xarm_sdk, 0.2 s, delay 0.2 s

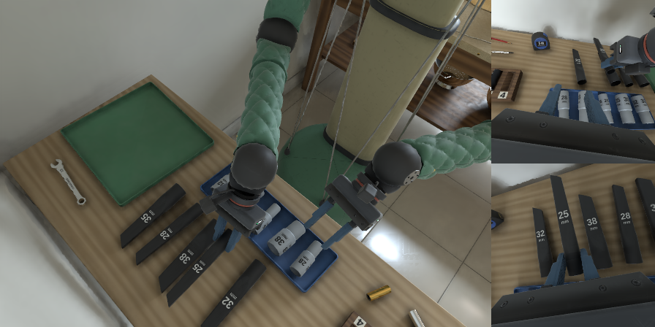R 833 110 83, 45 6 -89, 2 -100 -5, 28. L 699 254 140, 79 -16 -59, -19 -98 0, 45. Camera 1034 328 837, -42 -36 -83, -69 72 4
right.set_servo_cartesian([832.7, 109.9, 83.4, -176.6, -26.6, -0.1])
right.set_gripper_position(215)
left.set_servo_cartesian([699.3, 254.3, 139.6, 179.6, -53.8, -10.7])
left.set_gripper_position(344)

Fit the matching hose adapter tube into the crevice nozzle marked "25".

right.set_servo_cartesian([805.0, 43.2, 148.1, -147.7, -25.3, -0.5])
right.set_gripper_position(0)
left.set_servo_cartesian([697.8, 177.7, 125.3, 178.4, -43.3, -5.3])
